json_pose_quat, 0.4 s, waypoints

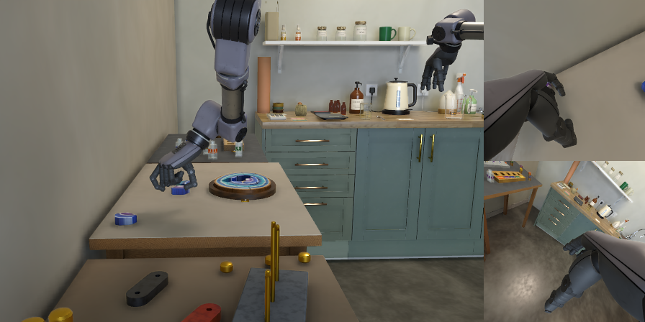R 344 -358 303, 0 0 -100, 100 0 0, 96, tips 15 -12 123, 26 105 124, 5 106 125, -16 106 122, -40 102 103. L -2 468 48, 1 0 -100, 32 -95 0, 30, tips 15 -15 109, 24 -77 110, 5 -44 74, -11 -40 66, -27 -38 59. Base. Camera -1198 334 375, 98 -4 -20, -4 -100 0
{"right": {"position": [0.344, -0.358, 0.303], "rotation": [0.001, -0.707, -0.707, 0.000], "gripper": 0.096, "thumb": [0.015, -0.012, 0.123], "index": [0.026, 0.105, 0.124], "middle": [0.005, 0.106, 0.125], "ring": [-0.016, 0.106, 0.122], "little": [-0.040, 0.102, 0.103]}, "left": {"position": [-0.002, 0.468, 0.048], "rotation": [0.001, 0.987, 0.162, 0.003], "gripper": 0.030, "thumb": [0.015, -0.015, 0.109], "index": [0.024, -0.077, 0.110], "middle": [0.005, -0.044, 0.074], "ring": [-0.011, -0.040, 0.066], "little": [-0.027, -0.038, 0.059]}, "base": [0.000, 0.000, 0.000]}

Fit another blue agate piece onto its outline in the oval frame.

{"right": {"rotation": [0.000, -0.707, -0.707, 0.000]}, "left": {"position": [-0.070, 0.530, 0.048], "rotation": [-0.001, 0.926, 0.377, -0.002], "middle": [0.005, -0.043, 0.074], "ring": [-0.012, -0.040, 0.066], "little": [-0.027, -0.038, 0.060]}}
